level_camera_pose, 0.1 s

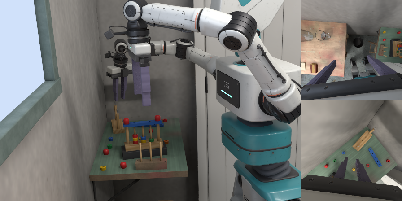R -186 536 1894, -12 98 13, 74 0 67, 32. L -46 335 1186, 0 100 0, -21 0 98, 128. Base. Camera 750, -2 28 96, 100 6 0
R454634724488598513574500567032 L488584546500600500479500598128 B500500500

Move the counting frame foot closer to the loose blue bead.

R450642734489598516581500559032
